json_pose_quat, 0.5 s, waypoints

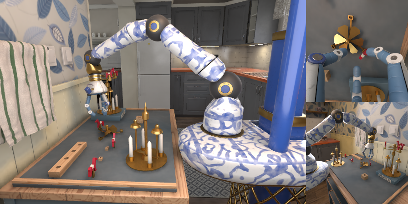R 577 -158 933, -9 8 -99, 80 -59 -12, 46, tips 0 -31 146, 27 16 147, -27 15 146. Camera 321 668 1191, 1 -97 -25, -100 -1 -1
{"arm": {"position": [0.577, -0.158, 0.933], "rotation": [0.056, -0.891, -0.450, 0.020], "gripper": 0.046, "thumb": [0.000, -0.031, 0.146], "index": [0.027, 0.016, 0.147], "middle": [-0.027, 0.015, 0.146]}}

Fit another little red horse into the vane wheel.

{"arm": {"position": [0.491, -0.004, 0.914], "rotation": [0.000, -0.720, -0.693, -0.004], "gripper": 0.047, "middle": [-0.027, 0.016, 0.146]}}
